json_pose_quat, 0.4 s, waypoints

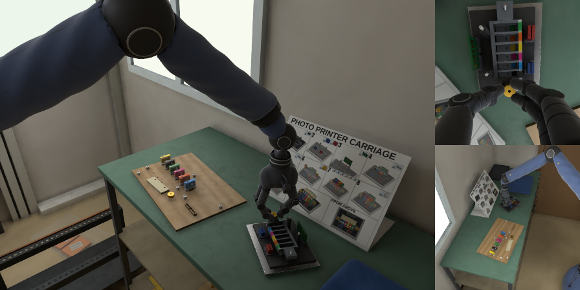R -54 -1082 70, 0 0 -100, 39 92 0, 10, tips 0 -17 176, 15 14 177, -15 18 178. Base. Camera -691 -567 736, 79 -39 -47, -45 -89 -1
{"arm": {"position": [-0.054, -1.082, 0.070], "rotation": [0.001, -0.197, -0.980, -0.001], "gripper": 0.010, "thumb": [0.000, -0.017, 0.176], "index": [0.015, 0.014, 0.177], "middle": [-0.015, 0.018, 0.178]}, "base": [0.000, 0.000, 0.000]}

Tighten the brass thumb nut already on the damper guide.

{"arm": {"position": [-0.053, -1.082, 0.070], "rotation": [0.002, -0.581, -0.814, 0.001], "gripper": 0.000, "thumb": [0.000, 0.004, 0.167], "index": [0.015, 0.003, 0.172], "middle": [-0.015, 0.000, 0.171]}, "base": [0.000, 0.000, 0.001]}
